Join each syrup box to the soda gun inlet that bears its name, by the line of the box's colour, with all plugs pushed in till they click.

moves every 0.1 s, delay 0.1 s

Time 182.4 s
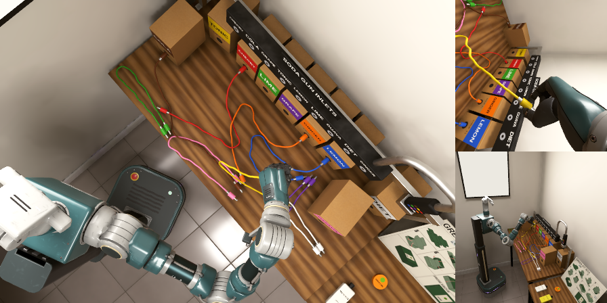C586 R549733250562569538448500585004t517533623i517560624m507545562r490543556l478542551e507755163

R509499472500505500500 B497503527
R509499472500505500500 B497504527
R510499472499505500500e494507492 B496504527
R510500473499506500500 B496503528
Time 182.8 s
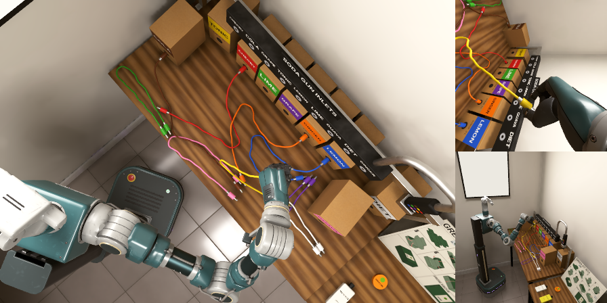C586 R549733250561569538448499585004t517533623i517560624m507545562r490543556l478542551e507760169

R509500472499506500500 B496503527
R510499472500506500500t503530486i505471485 B497503527
R510499473500505500500 B497503527
R509499473500505500500 B497503528
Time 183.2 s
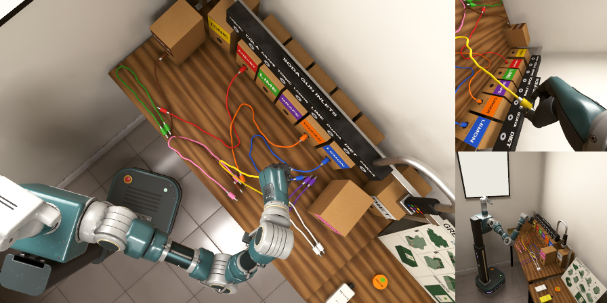C586 R549733250561570537448500585004t517533623i516560624m507545562r490543556l478542551e506763176

R509500473500505500500 B497503527
R509500473500506500500 B497504527
R509499473500506500500 B497503526
R509499473499505500500 B497503527
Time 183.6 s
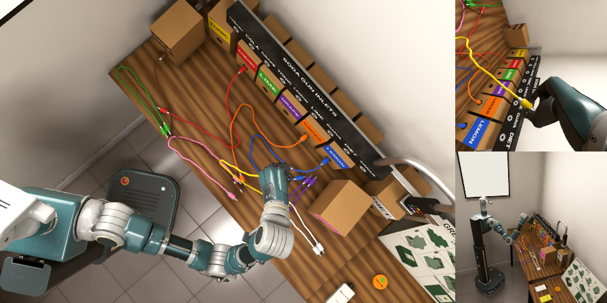C586 R548733250561570538448499585004t516533623i516560624m507545562r490543556l478542551e505766183

R510499474499505499500 B497503526
R510500474500505500500e496503493 B497503526
R509500475500505500500 B497503525
R508499475500505500500 B497503525
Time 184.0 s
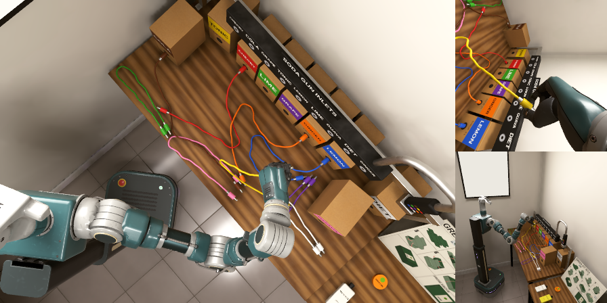C586 R548733250561569538448500585004t516533623i516560624m507545562r490543556l478542551e503767189

R509500475500505500500 B497503524
R508500476500505500500 B497503524
R508500476499505500500 B497503523
R508499477499505500500 B497503523
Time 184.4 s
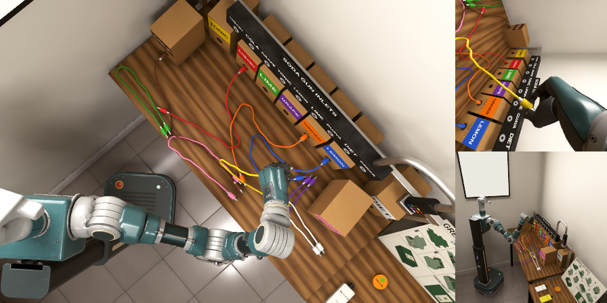C586 R548733250561569538447499585004t516533623i516560624m507545562r490543556l478542551e502768193

R508499478500505500500 B497503522
R508499479500504499500 B497503522
R508500479500504499500 B497502522
R507499479500504500500 B498502521
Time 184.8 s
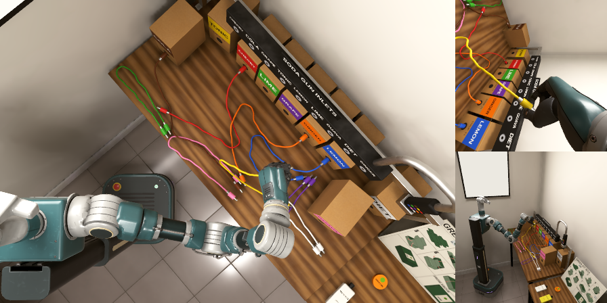C586 R548733250561569538447500585004t516533623i516560624m507545562r490543556l478542551e501769199

R507500480499504500500 B498502520
R507500481499504500500 B498503519
R505499482500504500500 B497502519
R505499482500504500500 B498502518
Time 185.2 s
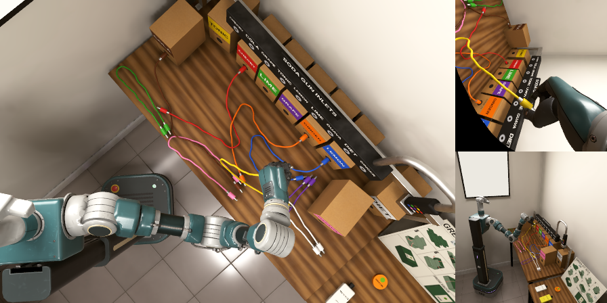C586 R548733251561569538447500585004t516533623i516560624m507545562r490543556l478542551e500769205

R506500483500504500500 B498502517
R506500484499503500500e499499493 B498502516
R505499486500503500500 B498502515
R504499486500503500500 B498502514
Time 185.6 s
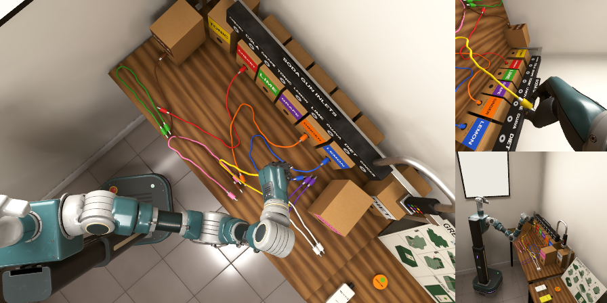C586 R548733251561570538447500585004t516533623i516560624m507545562r490543556l478542551e499769207

R504500487500503500500 B499502513
R504499488 B499501513
R504499489500502500500t503530486 B499501512
R503499490500503500500 B498501511
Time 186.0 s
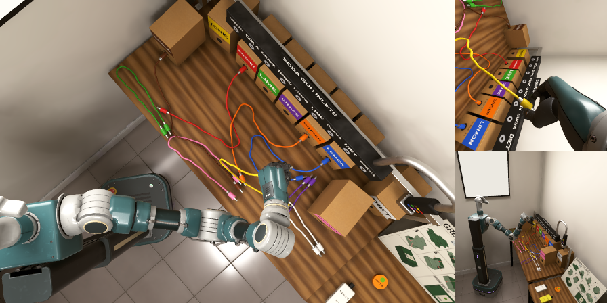C586 R548733251561570538447500585004t516533623i516560624m507545562r490543556l478542551e498768210

R503500490 B498501510
R502499491500502499500 B499501509
R502499492 B499501508
R501499494499502500500 B499501507
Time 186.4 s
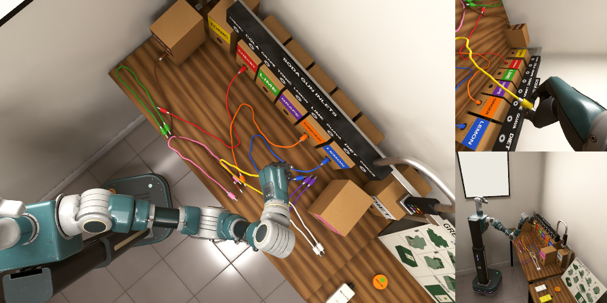C586 R548733251561569538448500585004t515533623i516560624m507545562r490543556l478542551e498768211

R500499495e499499493 B499501507
R500500495500501500500e499500494 B500501506
R500500496 B500501504
R500499498500501500500 B500500503
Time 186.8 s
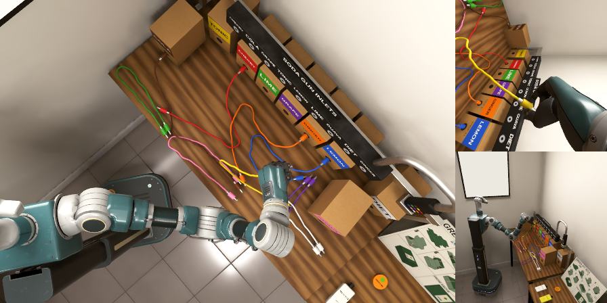C586 R548733251561569538447500585004t514534623i516560624m507545562r490543556l478542551e497768211

R500499499
B500500502
R499500499
hold
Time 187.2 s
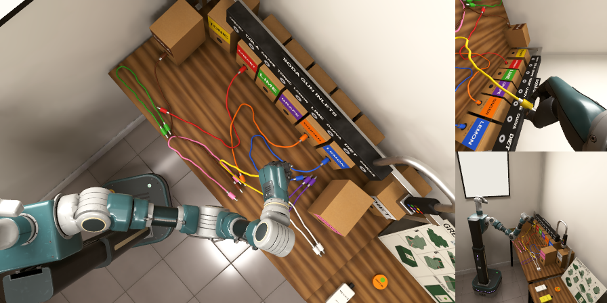C586 R548733251561570538448500585004t514534623i516560624m507545562r490543556l478542551e497768212

hold
hold
hold
hold
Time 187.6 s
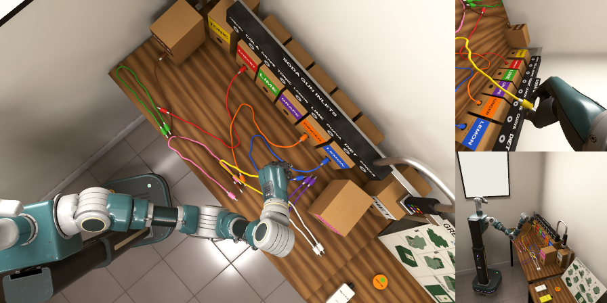C586 R548733251561570538447500585003t513534623i516560624m507545562r490543556l478542551e497768212

R491505509501498500500t507530486e496507490
R483511519501497500500e492513480
R473518529502495500500e488518471
R467522535502493500500e486521475
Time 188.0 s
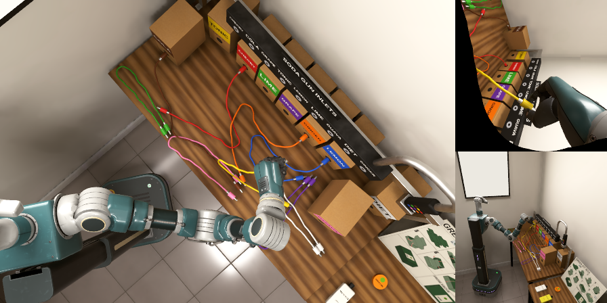C586 R544736256560569540445499584004t514534623i516560624m507545562r490543556l478542551e495770208

R464525539503492500500e487523488
R464526541503492500500e488525499
R464526542504492500500e488525503
R464526542503492500500
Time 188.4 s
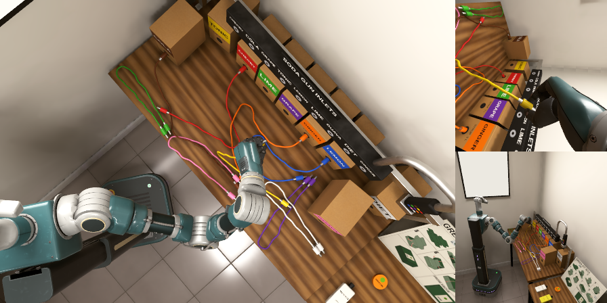C586 R531746271556568548437497578004t514534623i516560624m507545562r490543556l478542551e490779202

R464525541503492500500
R464526540503492501500
R465528540503493501500
R467530540503494500500
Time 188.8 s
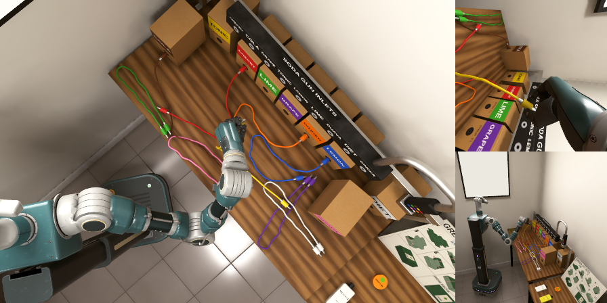C586 R517757288550566556430494571004t514534623i516560624m507545562r490543556l478542551e486787204

R471535538501495500500
R475539536500496500500
R479544533499498500500
R481546532499499500500
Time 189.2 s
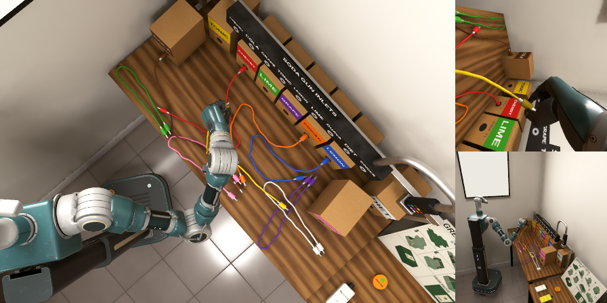C586 R506771303547565560425493566004t514534623i516560624m507545562r490543556l478542551e482794205

R483548531498500500500e492510501
R484548531498500499500
R485548530497500499500t508530486
R484548530
